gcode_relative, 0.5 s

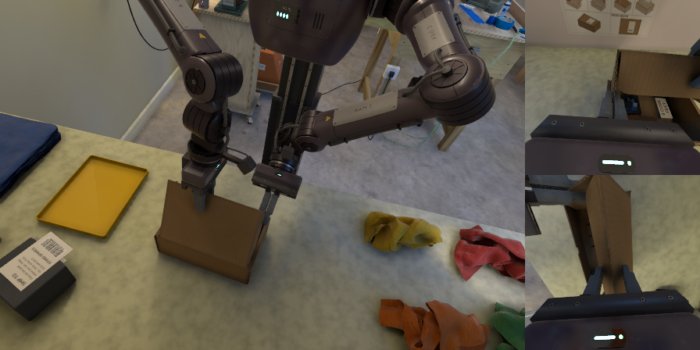R 525 -53 186, 9 0 -100, 100 0 9, 35. L 488 77 138, 88 1 -48, 2 -100 0, 2. Base. Camera 897 148 741, -66 -15 -74, -34 93 12

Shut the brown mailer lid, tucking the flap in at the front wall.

T1 G91 G1 X0.0 Y0.0 Z0.0 A0.0 B0.0 C0.0 S34.6
T2 G91 G1 X-0.1 Y-0.5 Z0.1 A0.0 B0.0 C0.0 S22.4
